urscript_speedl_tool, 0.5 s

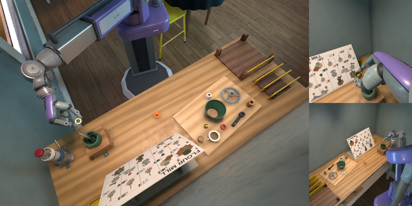R -343 554 190, 71 68 -18, -23 -2 -97, 2, tips 15 31 122, 16 64 122, 7 33 70, -8 28 64, -17 31 56. Base. Camera 843, -7 91 42, 100 8 0

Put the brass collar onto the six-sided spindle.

speedl(in_tool([-0.004, 0.044, -0.010, -0.37, 0.48, 0.28]), a=5)
rq_move(255)
set_thumb([0.000, 0.000, 0.000])
set_index([-0.001, -0.002, 0.000])
set_middle([0.000, 0.000, 0.000])
set_ring([0.000, 0.000, 0.000])
set_little([0.000, 0.000, 0.000])
set_base([0.000, 0.000, 0.000])
